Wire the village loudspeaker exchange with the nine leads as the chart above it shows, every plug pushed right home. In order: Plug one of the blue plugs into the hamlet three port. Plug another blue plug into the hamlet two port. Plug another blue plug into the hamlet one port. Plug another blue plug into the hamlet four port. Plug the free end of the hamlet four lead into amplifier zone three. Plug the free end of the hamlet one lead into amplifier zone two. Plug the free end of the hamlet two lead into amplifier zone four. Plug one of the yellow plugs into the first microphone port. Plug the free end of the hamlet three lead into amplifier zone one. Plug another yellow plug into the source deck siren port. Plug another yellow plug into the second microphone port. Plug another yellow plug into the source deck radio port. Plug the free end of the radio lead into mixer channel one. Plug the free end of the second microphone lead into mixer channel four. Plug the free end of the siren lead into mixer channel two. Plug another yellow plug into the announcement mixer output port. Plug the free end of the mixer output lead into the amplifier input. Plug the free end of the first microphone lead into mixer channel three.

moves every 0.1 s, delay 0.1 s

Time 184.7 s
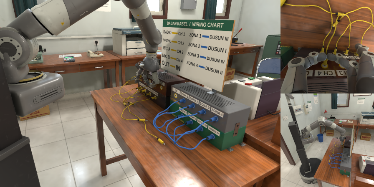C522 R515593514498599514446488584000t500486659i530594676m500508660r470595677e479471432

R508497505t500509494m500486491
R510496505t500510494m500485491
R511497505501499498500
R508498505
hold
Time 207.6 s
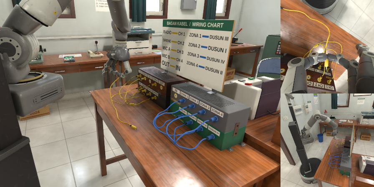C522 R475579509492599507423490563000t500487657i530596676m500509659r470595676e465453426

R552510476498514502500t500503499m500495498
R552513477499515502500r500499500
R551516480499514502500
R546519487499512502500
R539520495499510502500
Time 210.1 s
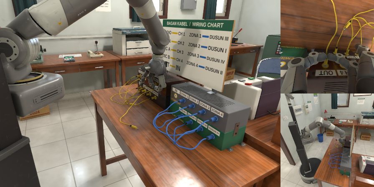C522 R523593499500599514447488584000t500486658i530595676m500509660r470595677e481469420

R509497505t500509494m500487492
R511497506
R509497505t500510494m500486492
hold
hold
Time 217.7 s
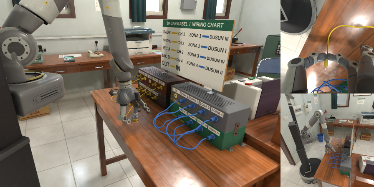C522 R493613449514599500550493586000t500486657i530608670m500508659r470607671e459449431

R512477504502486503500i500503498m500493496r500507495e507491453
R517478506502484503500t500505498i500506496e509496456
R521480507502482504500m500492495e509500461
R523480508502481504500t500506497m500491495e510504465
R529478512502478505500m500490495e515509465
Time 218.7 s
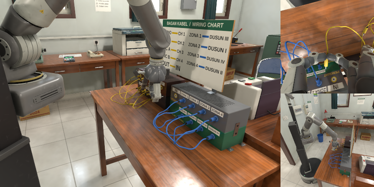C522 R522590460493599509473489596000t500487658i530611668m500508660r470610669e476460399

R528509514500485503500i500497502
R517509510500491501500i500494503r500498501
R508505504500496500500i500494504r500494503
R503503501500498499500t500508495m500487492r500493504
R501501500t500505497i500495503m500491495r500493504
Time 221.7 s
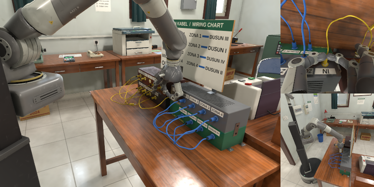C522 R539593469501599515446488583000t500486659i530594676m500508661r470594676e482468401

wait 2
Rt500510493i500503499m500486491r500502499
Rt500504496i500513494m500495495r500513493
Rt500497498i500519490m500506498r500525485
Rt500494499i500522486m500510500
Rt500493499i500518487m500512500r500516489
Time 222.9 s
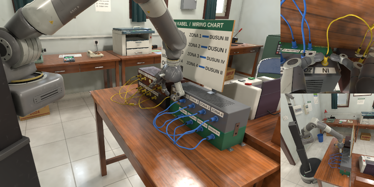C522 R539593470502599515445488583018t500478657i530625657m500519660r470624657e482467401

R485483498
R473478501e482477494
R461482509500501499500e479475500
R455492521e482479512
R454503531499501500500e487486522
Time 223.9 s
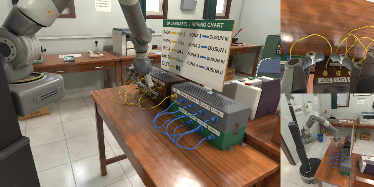C522 R501591491505599514448490585016t500479658i530625657m500519660r470624657e468453420

R459517536500501499500
R459517536500501499500
R460518537500501499500
R462520538500501499500
R466522537500501499500
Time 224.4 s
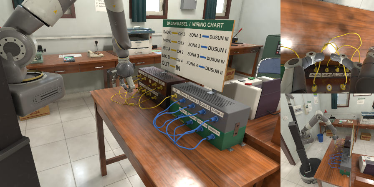C522 R479601512507599513450492586016t500479658i530625657m500519660r470624657e461457443

R471523533500501499500e489518538
R478520525e492516529
R486515517e493512521
R492509510501500499500e495507512
R496504504e498503505
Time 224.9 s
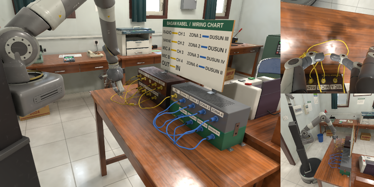C522 R466611526508599513451493587016t500479658i530625657m500519660r470624657e457465458

R499501502500500500500e499501502
Re500500501
R500500500
hold
hold
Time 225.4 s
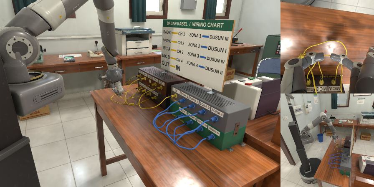C522 R466612527509599513451493587016t500479658i530625657m500519660r470624657e457465459

R500510500
R500520500
R500520500
R500514500
R500511499
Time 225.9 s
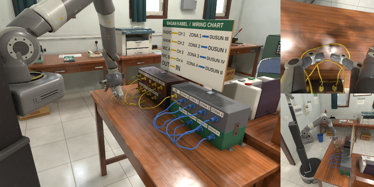C522 R466620527509599513451493587016t500479658i530625657m500519660r470624657e457470463

R500511499
R500507500501500500500
R499503500
R495501497
R489501493
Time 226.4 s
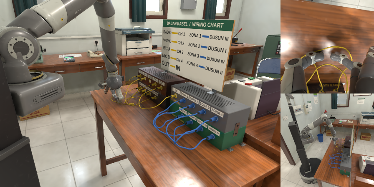C522 R465623527509599513451492587016t500479658i530625657m500519660r470624657e457472465

R484500490
R481500487
R481500486
R481500485
R481500485
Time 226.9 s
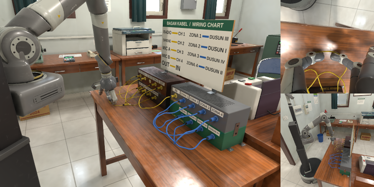C522 R455623520509599514451492587016t500479657i530625657m500519660r470624657e447466468

R481499485
R483495488e484490500
R489490490499501500500e491489494
R507484491499506500500e505488486
R523482492500512500500e517489479
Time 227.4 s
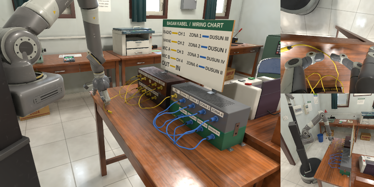C522 R450619513510599513455493589016t500479657i530625657m500519660r470624657e440460466

R532484492500515500500e521493478
R533488492499515500500e518495481
R525491494499512500500e512497487
R517495496500508500500e507498492
R509497498500504500500e503499496
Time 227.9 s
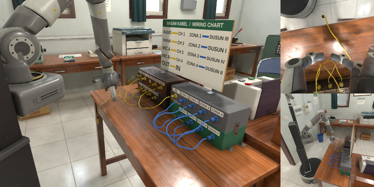C522 R463613510512599510476493597016t500479657i530625657m500519660r470624657e448457458

R503499499500502500500e501499499
hold
R500500500
hold
hold
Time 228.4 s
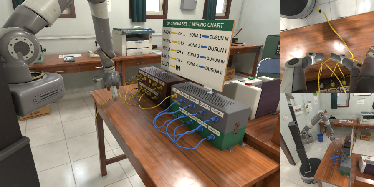C522 R465612509512599510479493597016t500479657i530625657m500519660r470624657e449457457

hold
hold
hold
hold
hold
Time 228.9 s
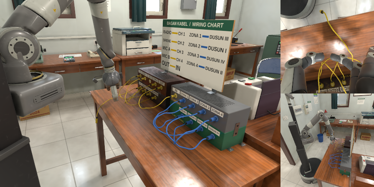C522 R465612509512599510479493597016t500479657i530625657m500519660r470624657e449457457

hold
hold
hold
hold
R488501499500487500500
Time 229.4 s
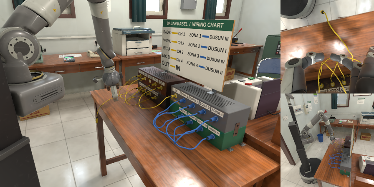C522 R465612509512599510479493597016t500479657i530625657m500519660r470624657e449457457

R476501498500474500500
R472501498500470500500
R473502498500470500500
R474505498500470501500
R475508498500472501500
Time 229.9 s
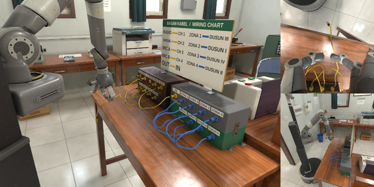C522 R451614508505599515431493572016t500479657i530625657m500519660r470624657e449456456

R483514498500482500500
R492518499500492500500
R497517500
R500513500
R500508500500500500500
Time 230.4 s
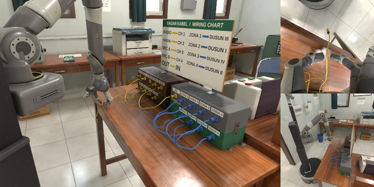C522 R446621508502599515419493559016t500479657i530625657m500519660r470624657e447460462

R501504500
hold
R500500500
hold
hold
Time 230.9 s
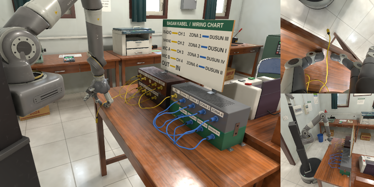C522 R446623508503599515419493559016t500479657i530625657m500519660r470624657e445462465

Rt500503500m500496500
Rt500504500
Rt500504500m500496500
Rt500504500m500496500
Rt500503500m500496500
Rt500503500m500496500
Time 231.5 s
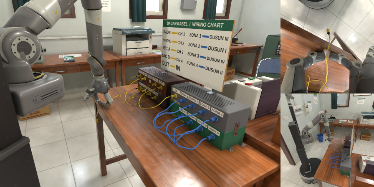C522 R446623508503599515419493559007t500484658i530625657m500514660r470624657e445461465

Rt500504500m500496500
Rt500504500m500496500
Rt500504500m500495500
Rt500504500m500495500
Rt500505500m500495500
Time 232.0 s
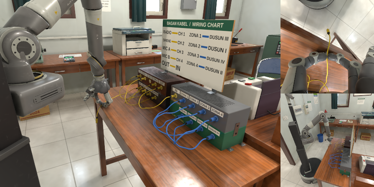C522 R446623508503599515419493559000t500487659i530625657m500510661r470624657e445461465

Rt500502498m500496498
Rt500506496i500497503m500490494r500495504
Rt500509494i500493506m500485491r500493506
R500499500t500510493i500491508m500484490r500492506
R502495500500499500500i500492507r500492506
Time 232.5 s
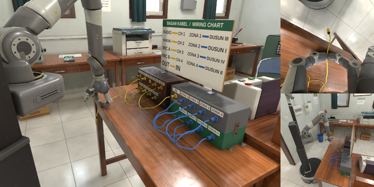C522 R446623508503599515419493559000t500489658i530622659m500507660r470621660e445461465

R504489501500498500500t500509495i500492506m500487492r500492506
R506479502500494500500i500492506r500492505
R509471502500490500500i500494504r500492505e525489465
R511470501500484501500i500494504r500492505e528492461
R512472502500479501500i500497502r500492505e530497460
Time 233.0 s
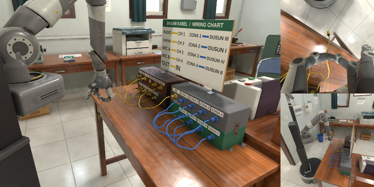C522 R449612509501599515413494548000t500489658i530609669m500507660r470608669e456457450

R514475502500476501500i500497502r500492504
R514479500500474501500i500497502r500491504
R513484498500472500500i500498501r500493504
R511489497500471500500
R510498496500472501500
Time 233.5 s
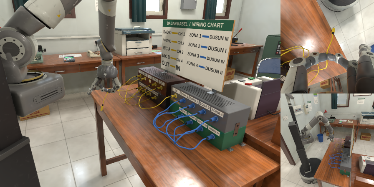C522 R456601508494599514400494501000t500489658i530605672m500507660r470597675e469459432

R510508494500472501500i500498501
R509521494500475500500i500497501r500499500
R505535496500480500500
R501539500500486500500i500497501
R498534504500493500500i500495502
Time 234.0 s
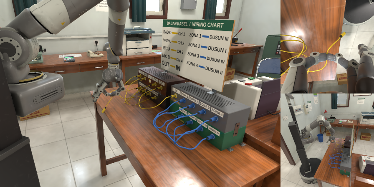C522 R460611506487599509410492457000t500489658i530602673m500507660r470594676e480473433

R497525505i500494503e505518515
R497517504i500494502e502512511
R498510503e500507507
R499505502i500498501
hold
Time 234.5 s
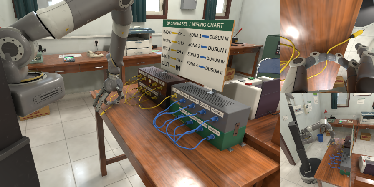C522 R459622508487599509412492453000t500489658i530594676m500507660r470595676e481480438

R500500500
hold
hold
hold
R502493501500498500500
